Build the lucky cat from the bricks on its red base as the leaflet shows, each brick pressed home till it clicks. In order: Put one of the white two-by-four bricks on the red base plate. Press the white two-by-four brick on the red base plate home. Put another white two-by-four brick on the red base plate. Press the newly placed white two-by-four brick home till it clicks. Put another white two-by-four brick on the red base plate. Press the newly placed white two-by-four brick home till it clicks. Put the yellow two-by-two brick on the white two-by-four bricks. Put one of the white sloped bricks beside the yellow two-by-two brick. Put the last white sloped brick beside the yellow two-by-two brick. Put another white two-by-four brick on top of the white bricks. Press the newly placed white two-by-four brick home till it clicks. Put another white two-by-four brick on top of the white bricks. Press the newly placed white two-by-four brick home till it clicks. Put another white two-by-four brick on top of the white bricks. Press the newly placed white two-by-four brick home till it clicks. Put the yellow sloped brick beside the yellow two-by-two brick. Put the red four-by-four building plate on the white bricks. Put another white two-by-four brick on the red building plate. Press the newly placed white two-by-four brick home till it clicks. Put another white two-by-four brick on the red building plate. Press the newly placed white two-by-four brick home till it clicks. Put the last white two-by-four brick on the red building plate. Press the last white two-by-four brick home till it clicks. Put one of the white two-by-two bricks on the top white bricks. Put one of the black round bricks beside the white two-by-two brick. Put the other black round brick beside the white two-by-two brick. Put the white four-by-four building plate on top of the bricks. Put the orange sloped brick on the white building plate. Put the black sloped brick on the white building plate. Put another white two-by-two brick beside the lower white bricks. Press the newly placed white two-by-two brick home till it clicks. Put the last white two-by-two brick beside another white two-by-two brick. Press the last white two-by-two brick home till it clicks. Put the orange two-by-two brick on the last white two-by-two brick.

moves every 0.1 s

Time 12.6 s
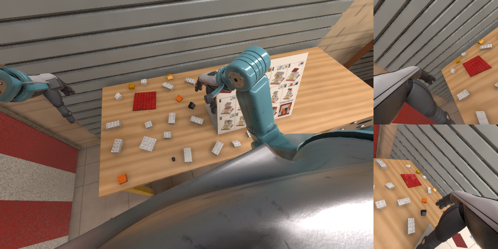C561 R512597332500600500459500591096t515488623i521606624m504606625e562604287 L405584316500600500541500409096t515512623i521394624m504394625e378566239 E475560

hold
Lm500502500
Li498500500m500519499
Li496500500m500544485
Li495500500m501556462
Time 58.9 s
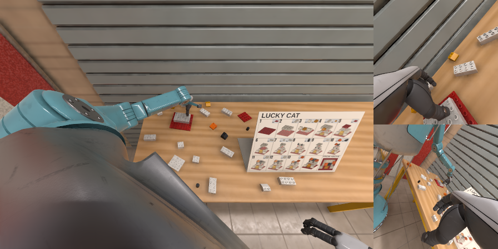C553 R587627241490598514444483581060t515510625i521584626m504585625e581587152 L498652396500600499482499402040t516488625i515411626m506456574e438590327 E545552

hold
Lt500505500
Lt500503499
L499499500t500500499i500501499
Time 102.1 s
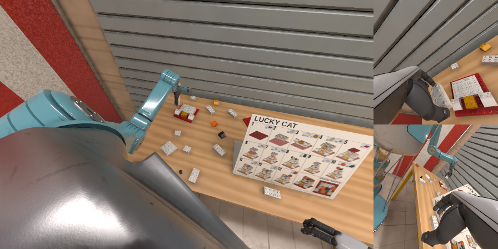C553 R587628241490598514444483581060t515510625i521584626m504585625e581588152 L484631400499600500491500400039t515491624i515417625m507455563e445602314 E545552

L531486514500533499500
L528490513500528499500
L522496511500518499500
L515501508500510499500
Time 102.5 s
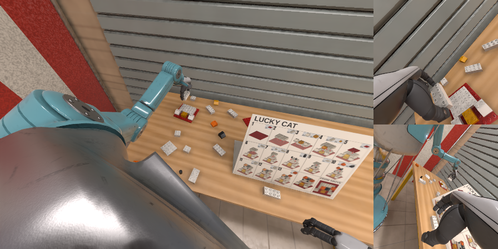C553 R587628241490598514444483581060t515510625i521584626m504585625e581588152 L494628404499600500457500410039t515491624i515417625m507455563e446595323 E545552

L508502504
L503501501
L501500500500500499500
hold
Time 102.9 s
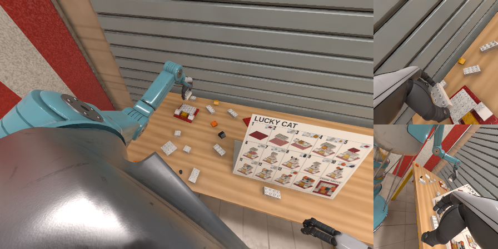C553 R587628241490598514444483581060t515510625i521584626m504585625e581588152 L496628405500600500455500411039t515491624i515417625m507455563e447595324 E545552

hold
L500501500
R500505500e503502499 L500506500e498504501
R500514500e505507498 L500514499e497512502
R500522500e506513498 L500522500e497519502
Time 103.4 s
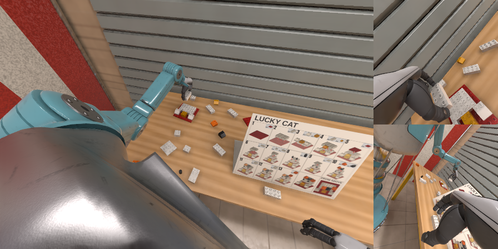C553 R587628241490598514444483581060t515510625i521584626m504585625e581587151 L496629404500600500455500411039t515491624i515417625m507455563e446595324 E545552

R501526500e505516498 L500526501e498522502
R500525500e505517499 L499525500e498522502
R500521500e505516499 L499521500499500500500e498521502
R500519500e505515498 L500519500e498521503
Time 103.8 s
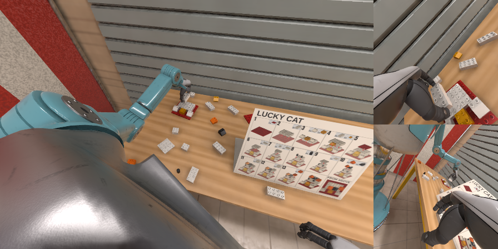C553 R585630239490599514444483581060t515510625i521584626m504585625e581584148 L493631403500600500455500411039t515491624i515417625m507455563e443595322 E545552

R500517500e506514498 L501516500500500500500e497521503
R500510500e507509497 L500510500e496517503
Re505502498 Le496508502
hold
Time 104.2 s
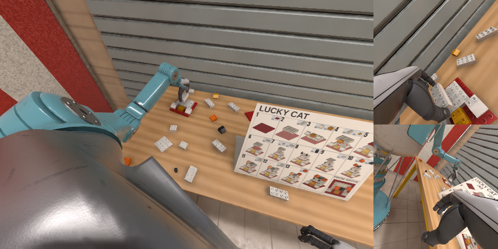C553 R583627237490598514444483581060t515510625i521584626m504585625e582581145 L491628401500600500455500411039t515491624i515417625m507455563e440594322 E545552

hold
L500501499500500500500
hold
L501503500
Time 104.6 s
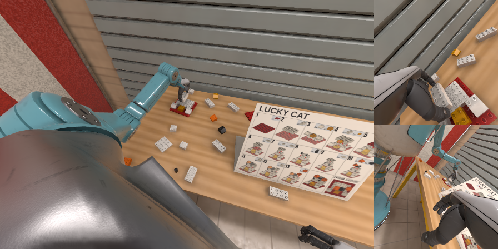C553 R583627237490598514444483581060t515510625i521584626m504585625e582581145 L491628401500600500455500411039t515491624i515417625m507455563e439595322 E545552

L503509500
L504514500500501500500
L504515501
L503512500500501500500
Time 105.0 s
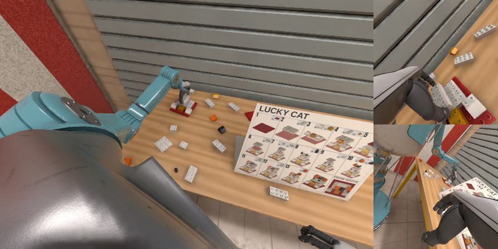C553 R583627237490598514444483581060t515510625i521584626m504585625e582581145 L493633401500600500454500411039t515491624i515417625m507455563e441595321 E545552

L502508500
L501506500
L501503499
hold
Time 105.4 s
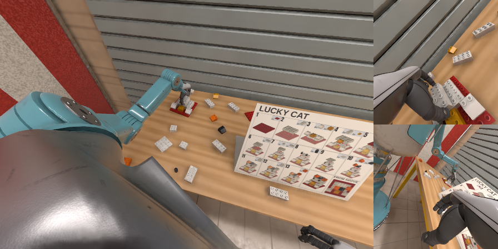C553 R583627237490598514444483581060t515510625i521584626m504585625e582581145 L494635401500600500454500411039t515491624i515417625m507455563e441596321 E545552

L501502501
L500502502
L498502502
L497502500
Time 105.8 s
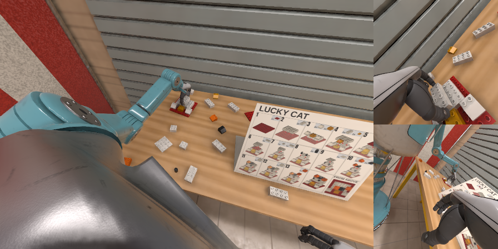C553 R583627237490598514444483581060t515510625i521584626m504585625e582581146 L494635401500600500454500411040t515491624i515417625m507455563e442596321 E545552

L498502499
L499502498
L501502498
hold
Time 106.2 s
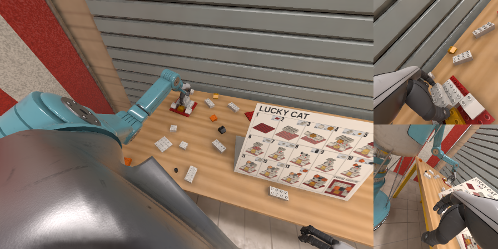C553 R583627237490598514444483581060t515510625i521584626m504585625e582581145 L493635401500600500454500411039t515490624i515416625m507455563e441596321 E545552

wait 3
L500500499
hold
L500499500
L499500501
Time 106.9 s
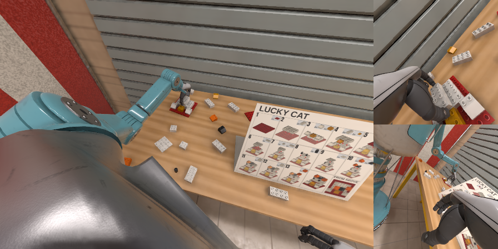C553 R583627237490598514444483581060t515510625i521584626m504585625e582581145 L493635401500600500454500411039t515490624i515416625m507455563e441596320 E545552

L499501501
L499503501
L500503501
L500502501
L499502501
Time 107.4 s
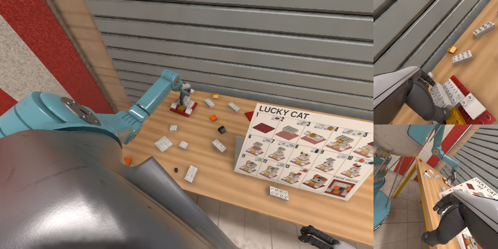C553 R583627237490598514444483581060t515510625i521584626m504585625e582581146 L493635401500600500454500411039t515490624i515416625m507455563e441596321 E545552

L498502500
L499502498
L500502497
L502502498
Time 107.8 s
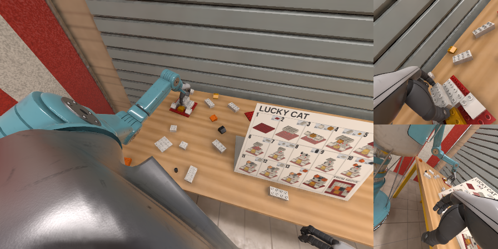C553 R583627237490598514444483581060t515510625i521584626m504585625e582581145 L493635401500600500454500411039t515490624i515416625m507455563e441596320 E545552

L503502500
L502502502
L500502502
L499502501
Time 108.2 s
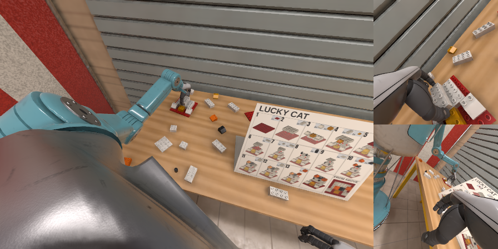C553 R583627237490598514444483581060t515510625i521584626m504585625e582581146 L494635401500600500454500411039t515490624i515416625m507455563e442596321 E545552

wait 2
Lt500496500i501504500
L499501500t499500500i499500500
L499500500t500501500i500499500
Lt500502500i500498500
Lt500502500i500498500
L500498500t500503500i500497500
L500489501t500504500i500496500
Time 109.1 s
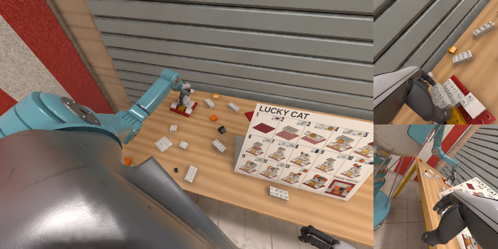C553 R583627237490598514444483581060t515510625i521584626m504585625e582581145 L493635401500600500454500411045t515494624i515413625m507455563e441596321 E545552

L502480503t500503500i500497500m500501504
L507481512m500500506
L512488521m500500506
L512499521m500500506
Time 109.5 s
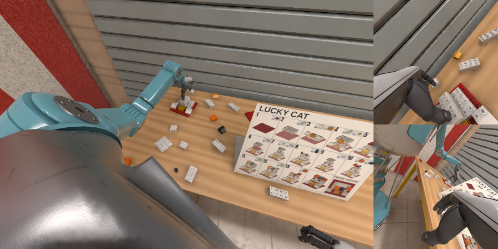C553 R583627237490598514444483581060t515510625i521584626m504585625e582581145 L497628407500600500454500411048t515496624i515410625m507456569e445592325 E545552

L509507516m500501505
L505509508m500501504
L502508503
L500509500
